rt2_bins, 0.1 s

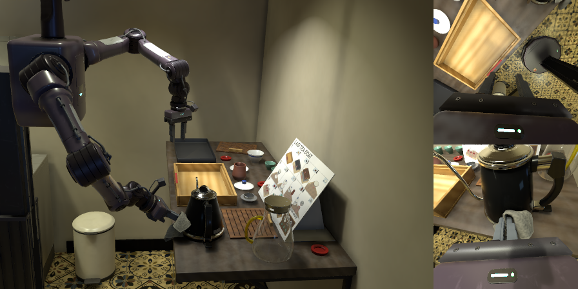R 469 -99 916, 78 23 -58, 28 -96 0, 4. L 473 225 1116, 0 0 -100, -80 -60 0, 46. Base. Camera 387 -1444 1640, 14 94 -31, 99 -13 6

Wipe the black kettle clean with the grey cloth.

0 128 128 128 128 128 128 242 128 128 128 128 128 128 149 128 128 128
